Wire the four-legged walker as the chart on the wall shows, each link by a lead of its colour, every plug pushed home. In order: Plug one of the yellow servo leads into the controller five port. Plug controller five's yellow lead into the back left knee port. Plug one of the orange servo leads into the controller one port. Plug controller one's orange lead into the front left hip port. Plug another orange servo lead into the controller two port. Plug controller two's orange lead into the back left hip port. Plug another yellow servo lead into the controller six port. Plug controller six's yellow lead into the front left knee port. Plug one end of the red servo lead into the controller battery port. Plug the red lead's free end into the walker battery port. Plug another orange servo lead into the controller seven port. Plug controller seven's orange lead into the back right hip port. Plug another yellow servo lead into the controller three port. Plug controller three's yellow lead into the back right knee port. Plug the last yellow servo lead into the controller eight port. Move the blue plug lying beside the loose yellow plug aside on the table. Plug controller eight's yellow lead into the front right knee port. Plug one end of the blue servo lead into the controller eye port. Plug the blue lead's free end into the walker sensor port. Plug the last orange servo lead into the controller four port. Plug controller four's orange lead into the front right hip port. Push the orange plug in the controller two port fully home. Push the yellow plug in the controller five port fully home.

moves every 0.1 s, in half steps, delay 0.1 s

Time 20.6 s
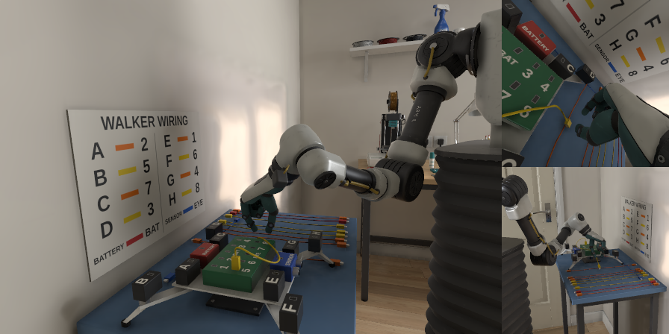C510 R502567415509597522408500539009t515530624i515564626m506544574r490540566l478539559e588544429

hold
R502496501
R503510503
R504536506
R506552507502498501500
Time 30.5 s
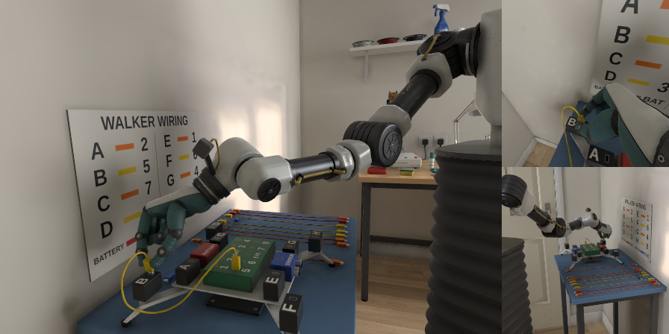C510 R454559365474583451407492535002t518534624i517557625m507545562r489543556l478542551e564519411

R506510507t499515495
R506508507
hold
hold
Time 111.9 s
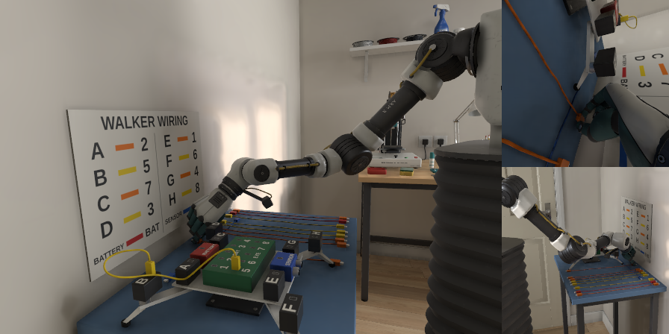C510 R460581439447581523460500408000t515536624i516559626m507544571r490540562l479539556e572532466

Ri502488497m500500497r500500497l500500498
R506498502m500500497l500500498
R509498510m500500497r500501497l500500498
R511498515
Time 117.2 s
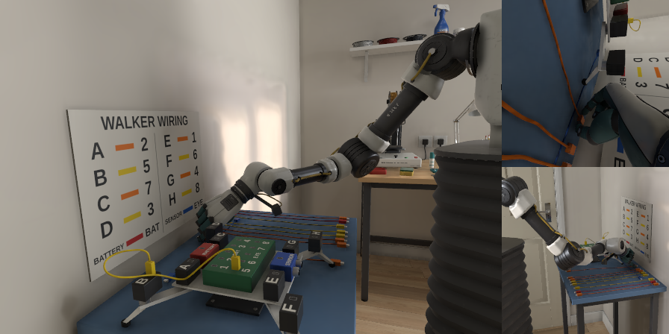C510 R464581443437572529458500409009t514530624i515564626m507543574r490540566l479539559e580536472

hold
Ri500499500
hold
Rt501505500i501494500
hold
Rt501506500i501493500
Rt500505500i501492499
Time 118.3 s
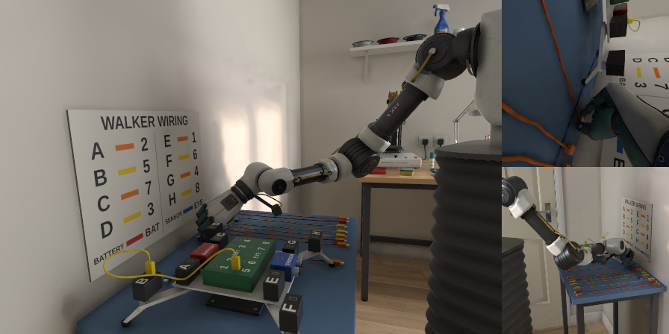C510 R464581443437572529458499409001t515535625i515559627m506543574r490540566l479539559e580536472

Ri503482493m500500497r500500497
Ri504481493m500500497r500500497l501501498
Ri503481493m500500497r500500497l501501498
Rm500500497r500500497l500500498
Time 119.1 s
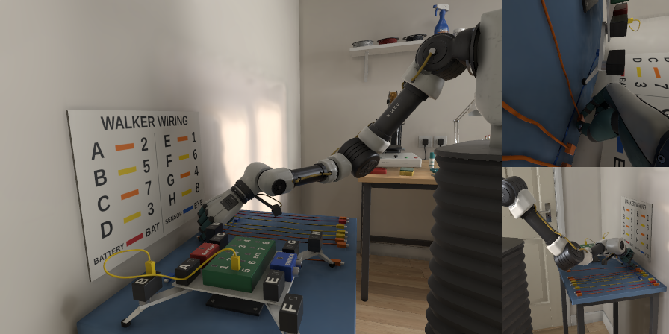C510 R464581443437572529458499409000t515536624i516559626m507544566r490540559l479540553e580536472

R508444496500502500500t502514495i503484494m500501498r500501498l500501498
R514430492500504500500t502509497i502489496m500501498
R524416488500506500500i501491497r499501499
R530412483500508500500m499500500r499502500
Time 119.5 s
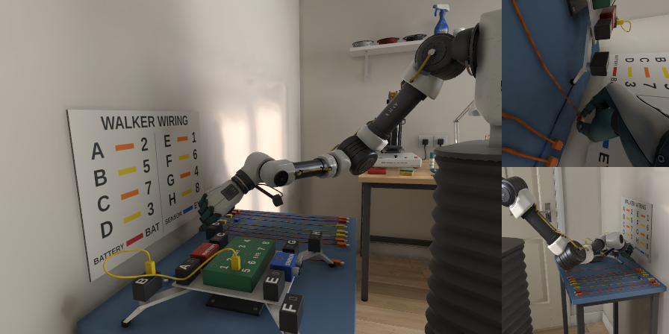C510 R466571443438572530456500410001t515535624i516558626m507545563r491541557l478541551e580533478

R522438487m500500501l500500501
Rt501511497i502490497
Rt501512496i502488496
Rt501509497i502491497
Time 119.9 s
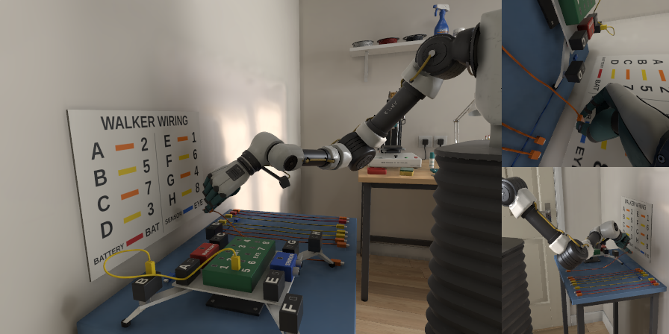C510 R470561441439572532454500411001t515535624i516558626m507545564r490543557l478541552e580532481

Ri501491497
Rt501509498
R501496498 B499500500
R497496497 B497500500
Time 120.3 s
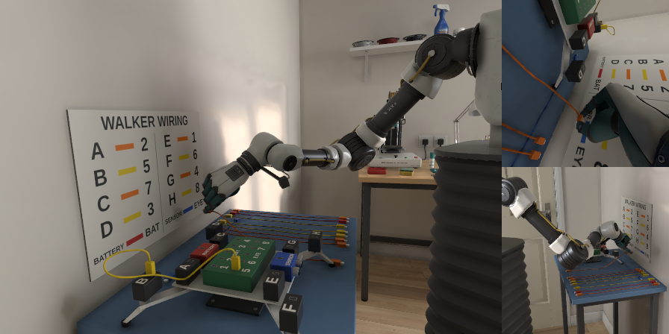C510 R469561441439572532454500411001t515535624i516558626m507545564r490543557l478541552e580532480

R494496493 B495501500
R492496493 B494501500
R490494492 B492501500
R486496491 B491501501
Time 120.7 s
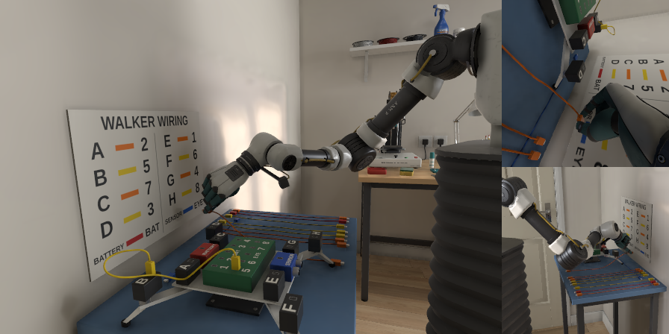C510 R469561441439572532454500411001t515535625i516558626m507545564r490543557l478541552e581532479

R485496490 B490501501
R483496489 B489501501
R479496488 B487501500
R478496485 B486501501
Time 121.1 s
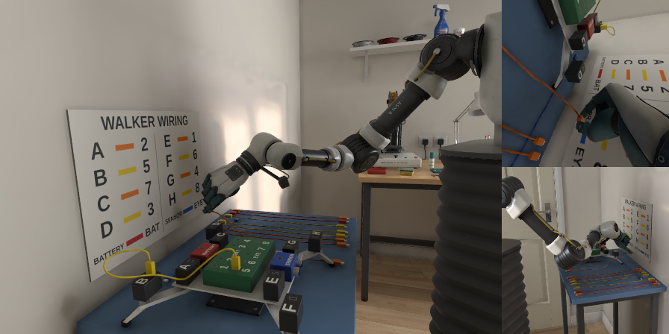C510 R469561440439573532454500411001t515535625i516558626m507545564r490543557l478541552e582533475

R478494485 B485501501
R476496484 B484502501
R474496484 B484502500
R474494484 B483502501
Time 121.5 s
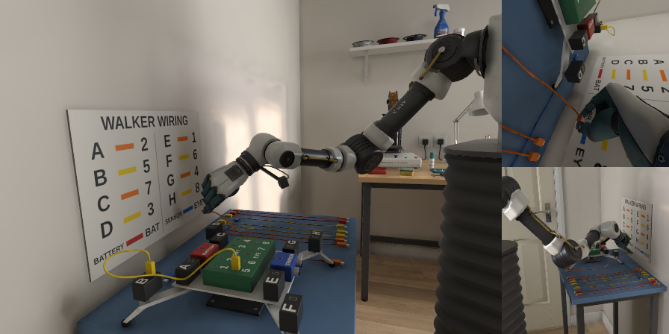C510 R469561440439573531454500411001t515535625i516558626m507545564r490543557l478541552e583533472

R472494483 B483502501
R472496485500502500500 B483502501
R472496483 B483501501
R471496480 B482501501
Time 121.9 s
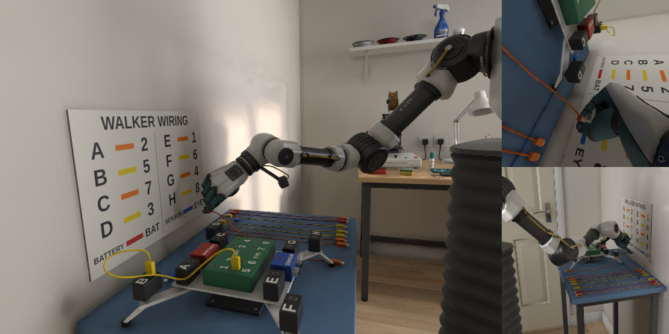C510 R469561440439573532454500411001t515535625i516558626m507545564r490543557l478541552e584531467

R472494483 B483502501
R474494484 B483502501
R476494484501500503500 B484502501
R476496484 B484502501
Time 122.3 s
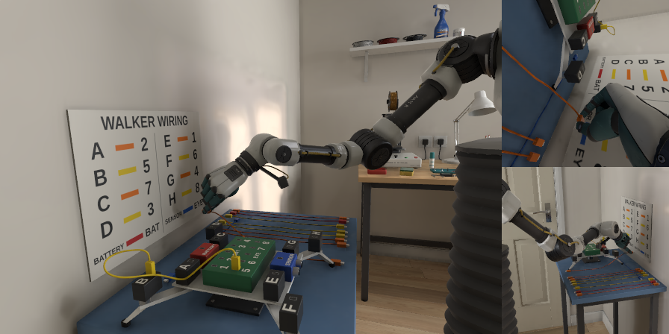C510 R469561440439573532454500411001t515535625i516558626m507545564r490543557l478541552e585528463

R477496487 B485502500
R478494485 B486501500
R481494488 B488501501
R483496489 B489501501
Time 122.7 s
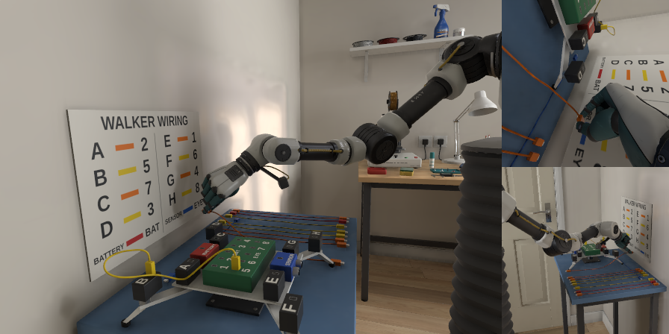C510 R469561440439572532454500411001t515535625i516558626m507545564r490543557l478541552e586523460

R485496490 B489501501
R488494491 B490501500
R490494492 B492501500
R494494493 B494501500
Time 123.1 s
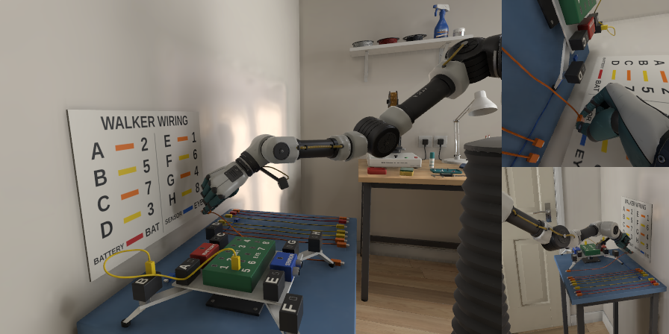C510 R469561440438572532454500411001t515535625i516558626m507545564r490543557l478541552e587517457

R494496493 B496500501
B497500500
R501496498
hold
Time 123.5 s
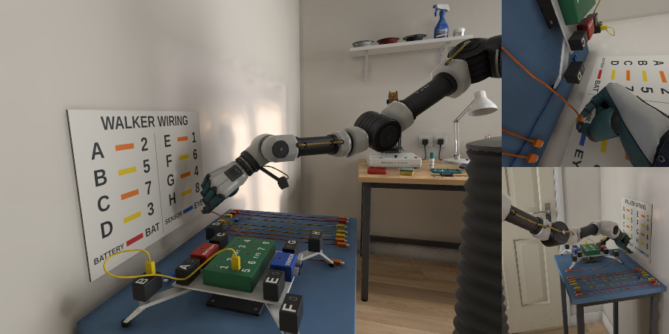C510 R468561440438572532454500411001t515535625i516558626m507545564r490543557l478541552e586515455

hold
hold
R504494500
Re499508504
R504492501e500520506
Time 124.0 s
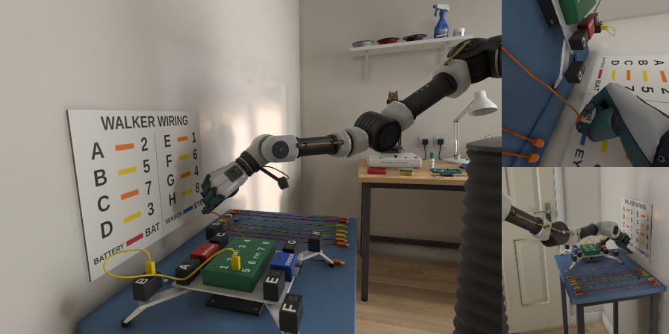C510 R468561440438572532454500411001t515535625i516558626m507545564r490543557l478541552e586515455

Re498532510
Re498538510
Re496544509
Re496546511
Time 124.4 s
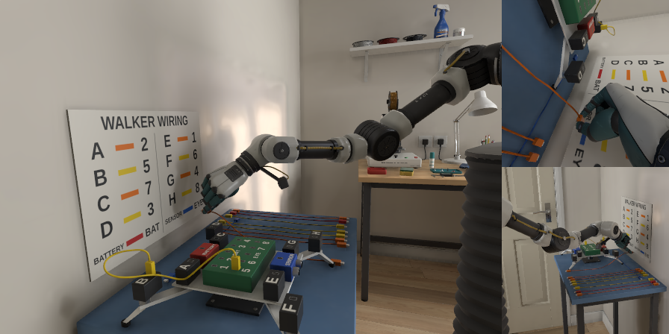C510 R469561440438572532454500411001t515535625i516558626m507545564r490543557l478541552e587521457

Re494546510
Re492544510
Re491542507
Re491538507
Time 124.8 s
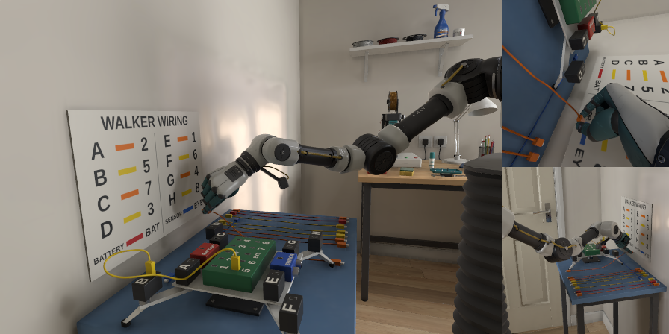C510 R469561440438572532454500411001t515535625i516558626m507545564r490543557l478541552e586531459

R504494500e491532505
R503496499e492526503
R503496499e493518502
Re496512500
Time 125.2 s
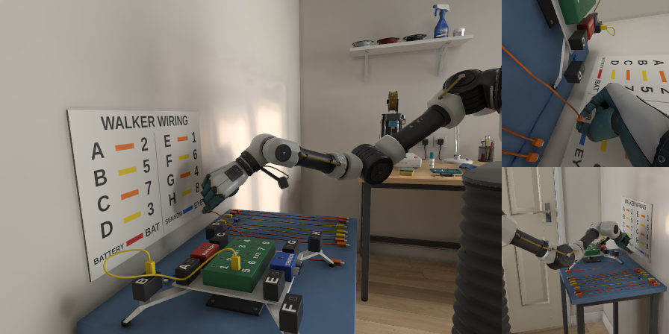C510 R468561440438572532454500411001t515535625i516558626m507545564r490543557l478541552e585539461

hold
hold
hold
R527464491500504500500
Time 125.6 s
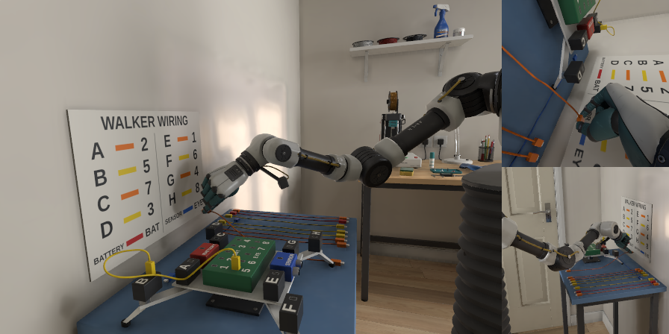C510 R469561440438572532454500411001t515535625i516558626m507545564r490543557l478541552e584541461

R550432481500508500500
R565414472500510500500t501511497
R566422468500510500500t502513496i502490497
R568426462501510498500t502514495i502488496m500500499r500500499l500500499
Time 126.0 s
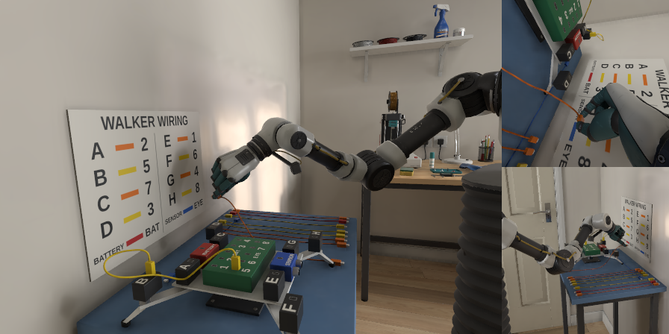C510 R478549436440572535450500414001t515535625i516559626m507545564r490543557l478541552e586544462

R566434464501510498500t502515495i502486496
R544454476t502516494i502484494
R521480491t502517494i503482494
hold
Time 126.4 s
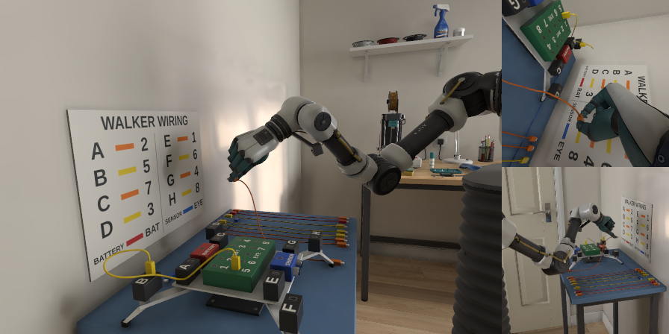C510 R488538431442572538445500416000t516537624i516559626m507545563r490543556l478541551e588546457

Rt501512496i502487496
Rt501508497i501491497
hold
R500496496m500500501r500500501l501500501 B499500500
R494496493 B496501500
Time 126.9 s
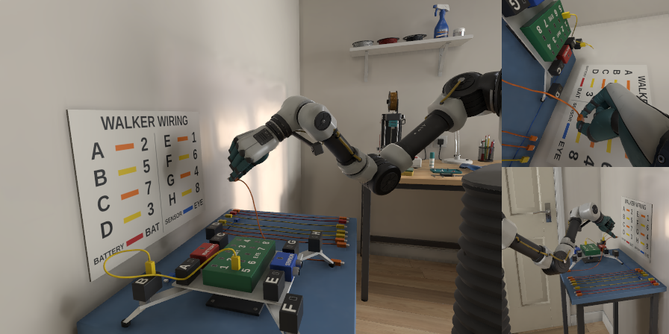C510 R488538431442572538445500416001t515536624i516559626m507545563r490543556l478541551e588546457

R488496491 B492501500
R487496490 B489502500
R483494489 B487502500
R480496486 B487502499
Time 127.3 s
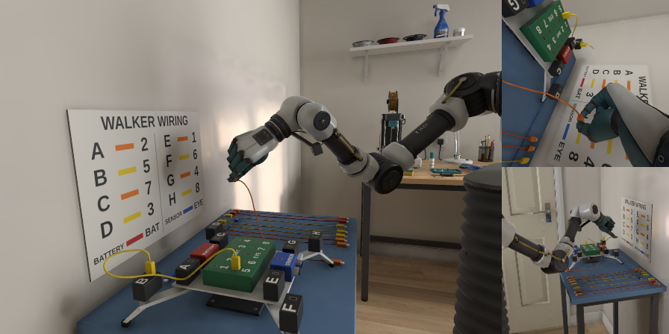C510 R488538430442572538445500416001t515536624i516559626m507545564r490543557l478541552e590544456

R480496486 B488502499
R483498489 B489502500
R490498492 B492501500
R498496495
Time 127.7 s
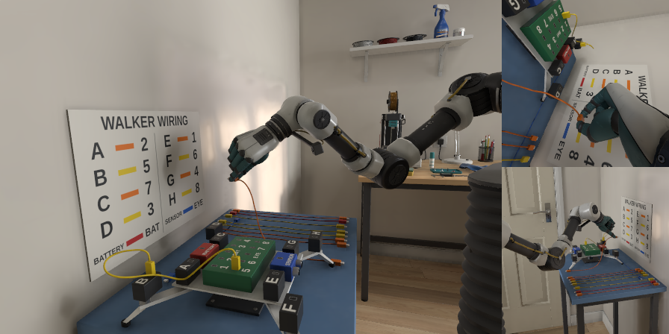C510 R488538431442572538445500416001t515536624i516559626m507545564r490543557l478541552e592541454

hold
hold
hold
hold
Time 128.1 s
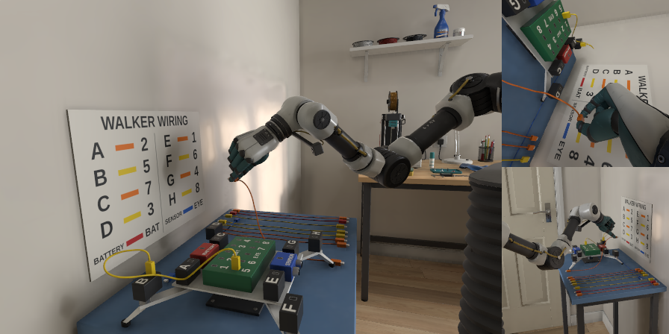C510 R488539431442572538445500416001t515536624i516559626m507545564r490543557l478541552e593540454

R504494501
hold
hold
hold
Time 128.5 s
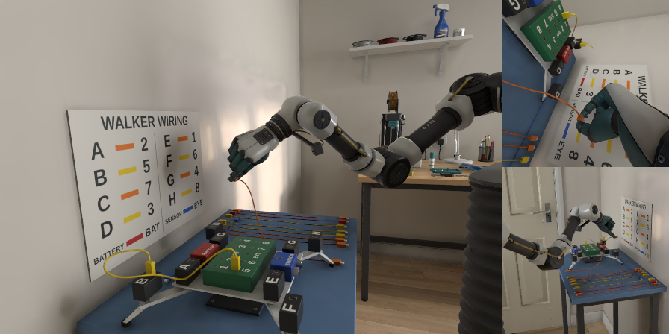C510 R488538431442572538445500416001t515536624i516559626m507545564r490543557l478541552e593540454

R531470482500504500500
R559446465499508502500
R575430456501510503500t501510497i502490497
R576434459502510501500t501511497i502488497r500500499
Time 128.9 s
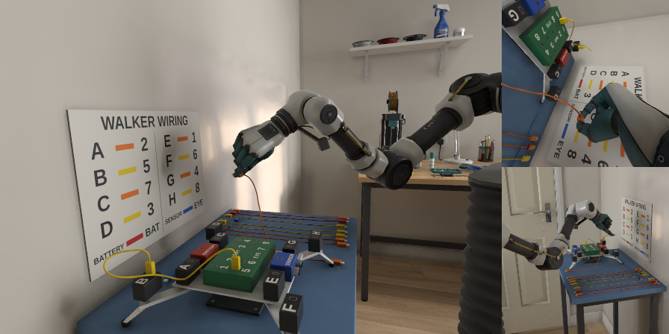C510 R495532427443572540443499418001t515536624i516559626m507545564r490543557l478541552e595542448

R575432461500510500500t501513496i502486496m500500499l500500499
R574434460500510500500t501514496i502485495
R574430460500510500500t502516495i503483494
R574428460503510499500t502517494i503482493r500501499
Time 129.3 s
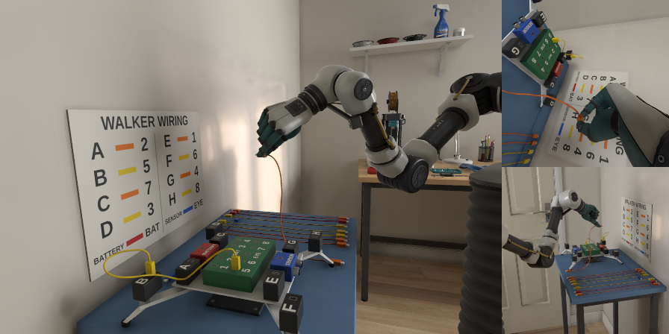C510 R507521420445571543438499422001t515536624i516559627m507545563r490543556l478541551e598541438

R573426462503510499500
R568426464503510499500
R563422465500510500500
R560418468500510500500
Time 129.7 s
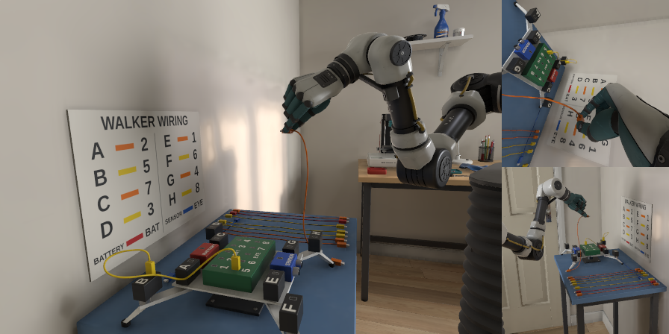C510 R521507412448571547433500426000t515536624i516558626m507545563r490543556l478541551e602534423

R557414471500510500500t501512496i502487496
R553412474500510500500t501508497i501491497
R546406475502510501500t501509497r500500501
R541404477502510501500m500500501l501500501
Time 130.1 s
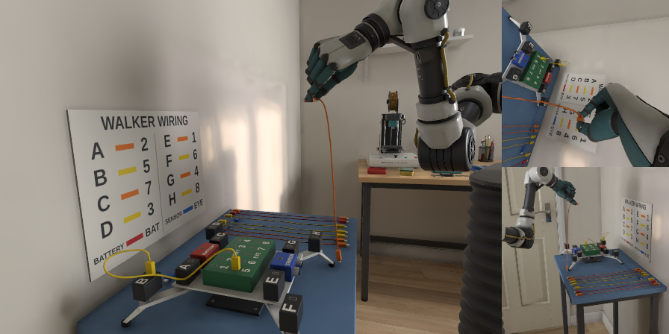C510 R534489406452571551428500431001t515535624i516558626m507545563r490543556l478541551e606519408

R533400483500510500500r500499501
R526398489500508500500
R516394498500510500500
R507402505500510500500
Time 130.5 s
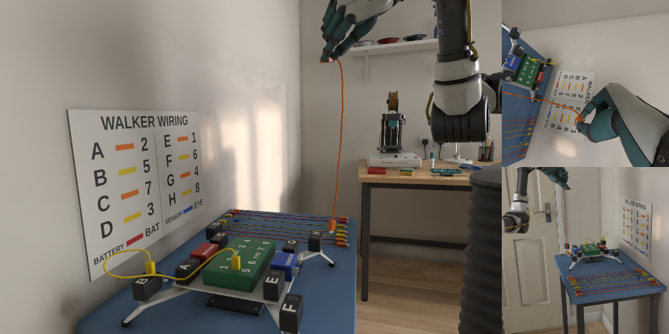C510 R539471403455571554424500435001t515535624i516559626m507545564r490542557l479541552e606505404

R499434519500510500500
R493472529501508503500
R487496540501508503500
R484498545502508501500
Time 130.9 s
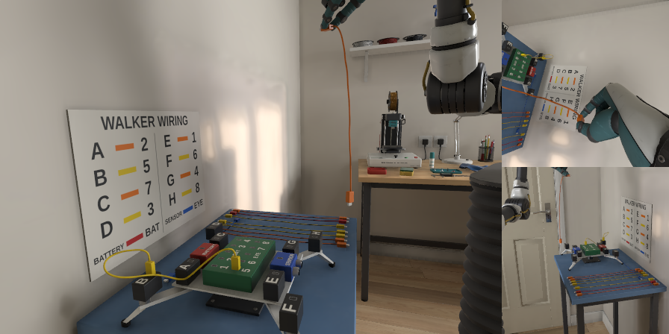C510 R538458407458570558419500441001t515535624i516559626m507545564r490542557l479541552e603493406

R482496553500510500500
R481498559500510500500
R477506570499510502500
R474516578502508501500
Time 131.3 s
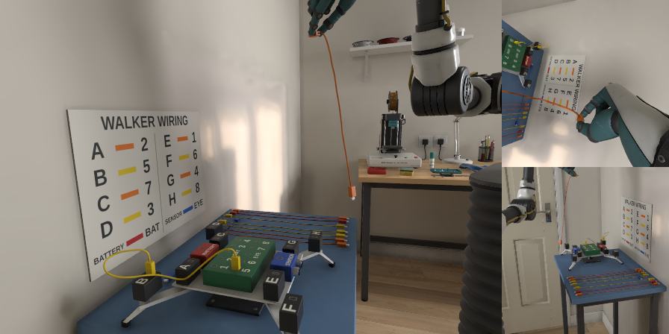C510 R534459417462570560416500446001t515535624i516559626m507545564r490542557l479541552e598494410

R468532588502508501500
R469544591502510501500
R475546576
R483540554500506500500
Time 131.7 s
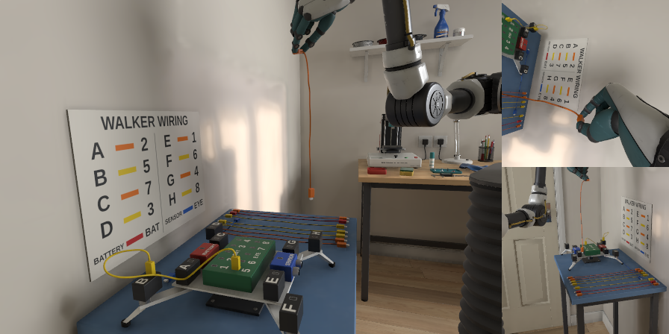C510 R528465434465570563413500452001t515535624i516559626m507545564r490542557l479541552e590501421

R488536541500506500500
R488538541500506500500
R484554547499506502500
R481572555500508500500
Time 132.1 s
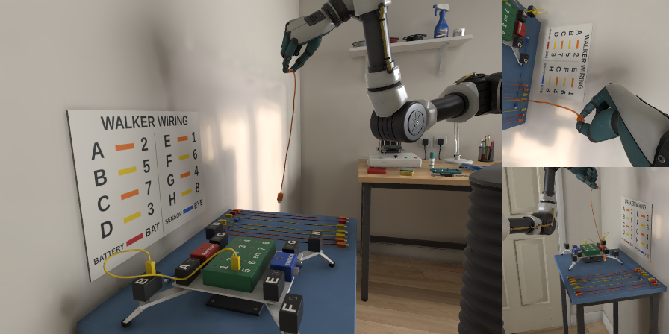C510 R524474445468570564411500455001t515535624i516559626m507545564r490542557l479541552e587509430

R480580557502508501500
R484576552
R488566542500502500500
R491554535
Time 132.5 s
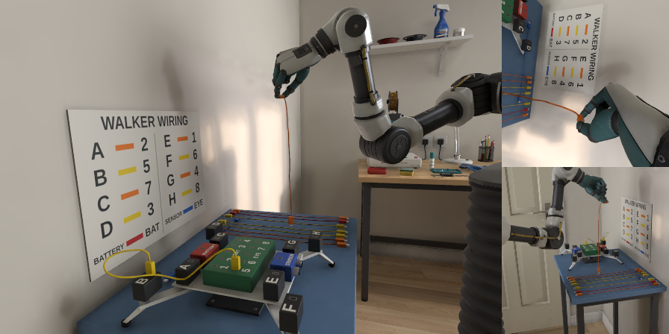C510 R519491457471569566409500459001t515535624i516559626m507545564r490542557l479541552e586526447

R494540526
R494528515
R488512493
R477504472
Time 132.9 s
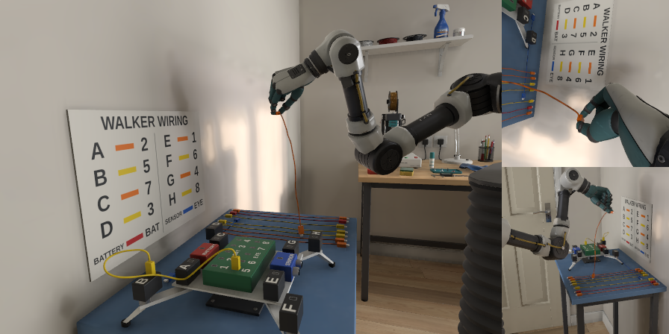C510 R518499461471570566409500460001t515535624i516559626m507545564r490542557l479541552e587531454

R466502455
R458508447
R456514447
R459516450t501510497
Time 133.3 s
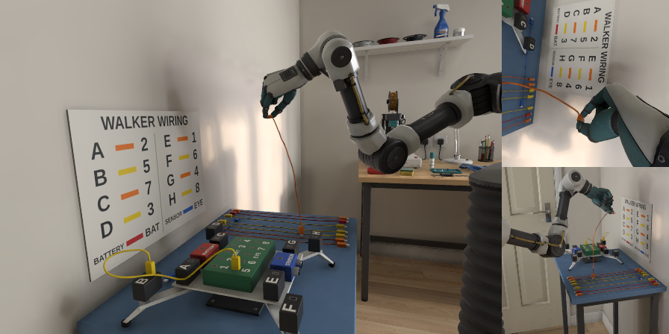C510 R511501454472570566408501460001t515535624i516559626m507545564r490542557l479541552e588529447

R476510469t501512496i502489496
R492502486t501510497i501490497m500500499r500501499
Rt501509497i501491497
R504496500499500502500t501509498m499500500
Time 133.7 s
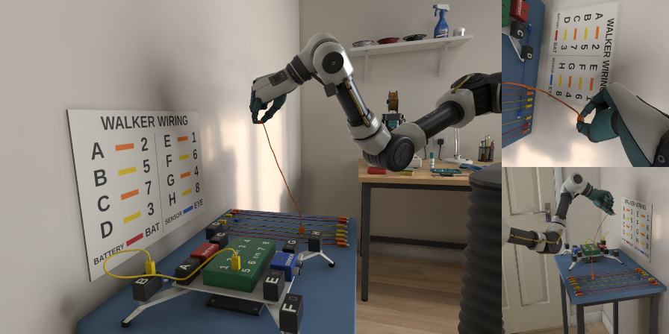C510 R505504447471570566408501460001t515536624i516559626m507545564r490543557l479541552e588527442

Rr500499500
Rm500500501
hold
hold
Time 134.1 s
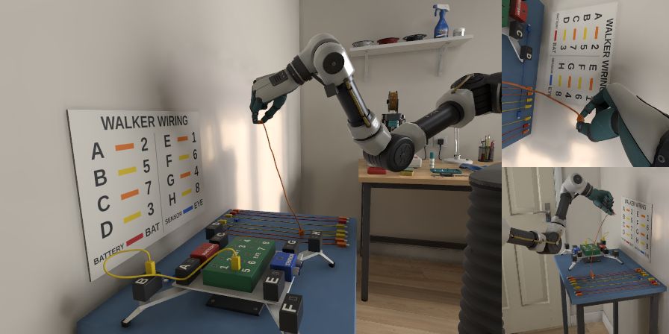C510 R505504447471570566408500460001t515535625i516559626m506545564r490542557l479541552e588527442

hold
R504496501
hold
hold
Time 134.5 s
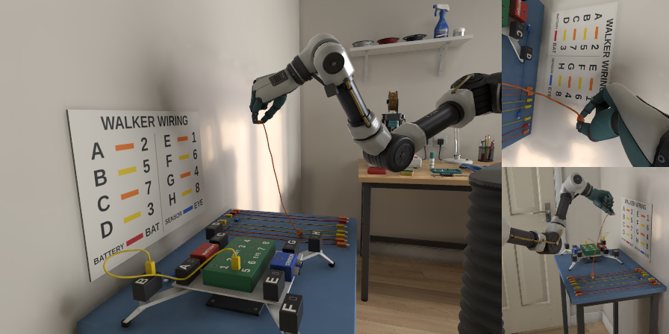C510 R505504447471570566408500460001t515536625i516559626m507545564r490542557l479541552e588527442

hold
hold
hold
hold
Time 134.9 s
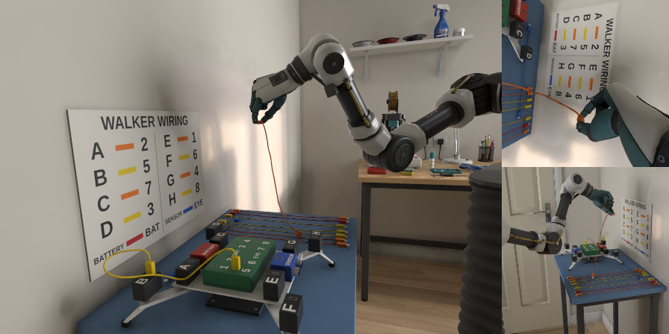C510 R505504447471570566408500460001t515536625i516559626m507545564r490542557l479541552e588527442

R499498487
R494502472498500499500
R488512444489504500500
R481520422480510501500
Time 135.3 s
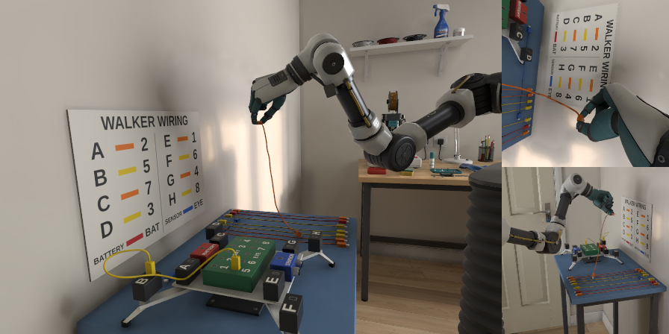C510 R504505445471570565408500460001t515536625i516559626m507545564r490542557l479541552e589527440

R477528410472514500500
R477528411468516498500
R486518443479510498500t502511496i502489497
R496504477491504501500t502513496i502488496m500500499r499501499
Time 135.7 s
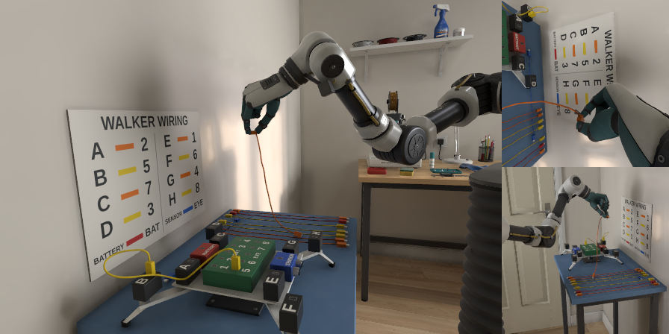C510 R499512426478582553405494470001t515536625i516559626m507545564r490542557l479541552e590519430

Rt501514495i502486495
Rt501508497i502490497l500500499
hold
Ri501491497l500500501
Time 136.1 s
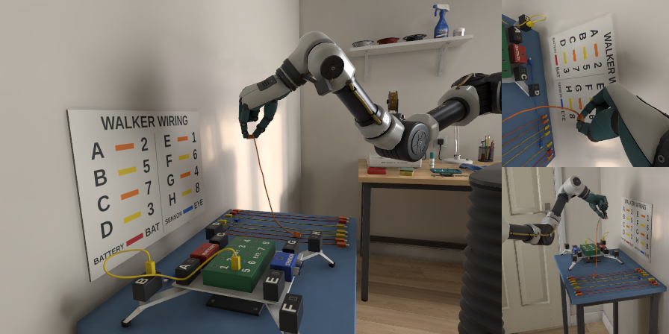C510 R498512425478583552405493471001t515536624i516559626m507545563r490543556l478541551e590520429

Rm500500501r500500501l500500501
R504496501
R504496506 B501501501
R505496515 B503502502
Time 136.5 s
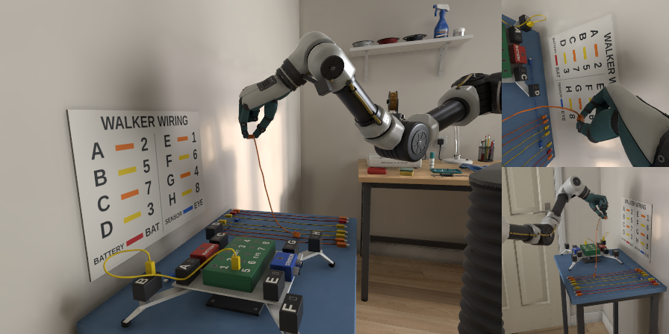C510 R498512425478583552405493471001t515536624i516559626m507545564r490543557l478541552e590520429

R506496522500502500500 B504504504
R505496530 B506506505
R507496537500502500500 B508507506
R508494544500504500500 B509508507
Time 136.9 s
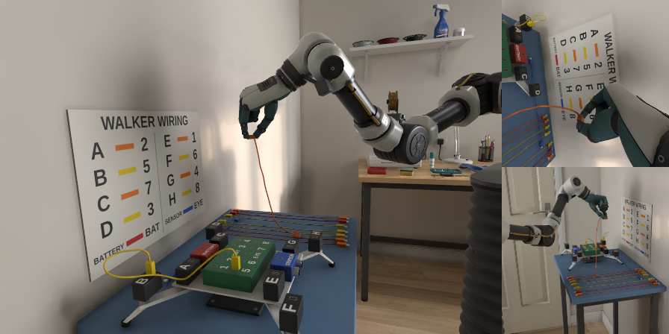C510 R499512425478583552405493470001t515536624i516559626m507545564r490543557l478541552e589522429

R508498551 B510509509
R509496558500504500500 B511510509
R510494558500504500500 B512511510
R510496559500504500500 B512511510
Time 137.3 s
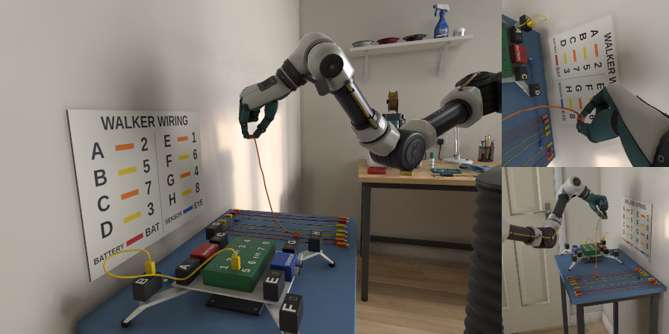C510 R499512425478583552405493470001t515536624i516559626m507545564r490543557l478541552e587525428

R510494561500506500500 B512511510
R508496561 B512511510
R508496559500504500500 B512510510
R510496555500504500500 B511509509
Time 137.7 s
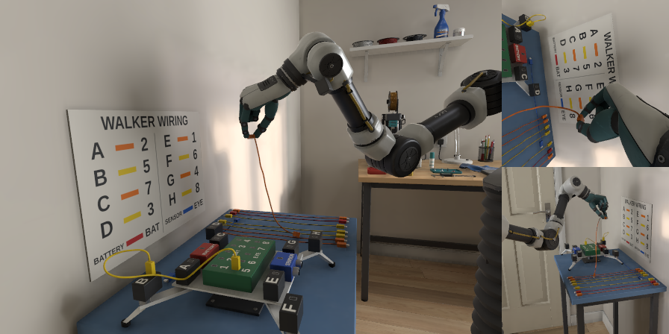C510 R499512425478583552405493471001t515536624i516559626m507545564r490543557l478541552e584527427

R508496548500504500500 B510509508
R508496544500504500500 B508508507
R508494533 B507507506
R506494528500502500500 B506505505
